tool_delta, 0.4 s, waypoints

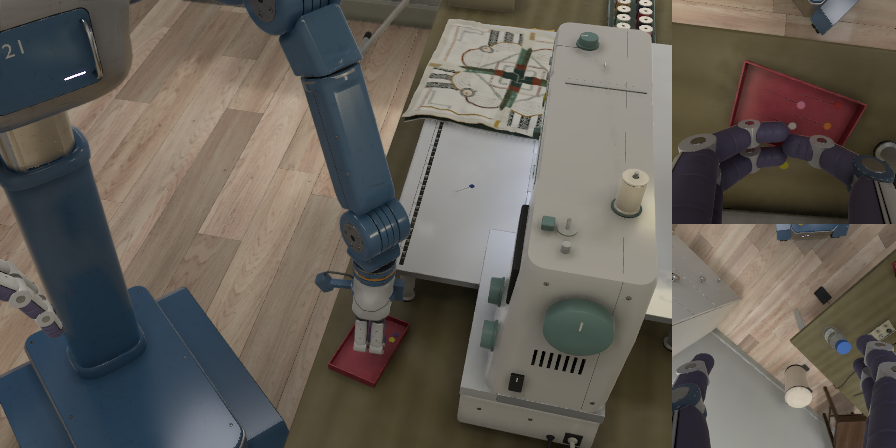R -317 521 397, 2 100 -3, 82 0 57, 126, tips 0 -75 146, 12 74 147, -12 74 147. L 35 966 757, 1 100 0, 20 0 98, 0, tips 0 8 129, 12 -5 130, -12 -5 131. Camera 1006, -2 69 72, 100 2 0

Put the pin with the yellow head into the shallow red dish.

R500500500500500500500 L503500506500500500500t500497498i500502498m500502498
